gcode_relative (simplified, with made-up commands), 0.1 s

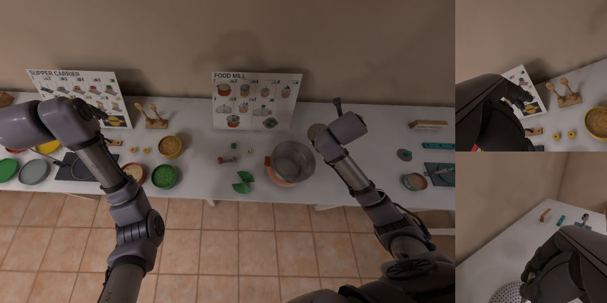R 423 -540 291, 45 -10 -89, -20 -98 0, 1, tips 15 38 124, 21 53 124, 5 54 125, -12 42 57, -28 40 52. L 601 236 412, 0 0 -100, -100 0 0, 96, tips 15 12 123, 26 -105 124, 5 -106 125, -16 -106 122, -40 -102 103. Base. Camera 215 -20 880, 38 -14 -92, -35 -94 0

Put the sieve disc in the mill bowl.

T1 G91 G1 X0.0 Y0.0 Z0.0 A0.0 B0.0 C0.0 S0.0
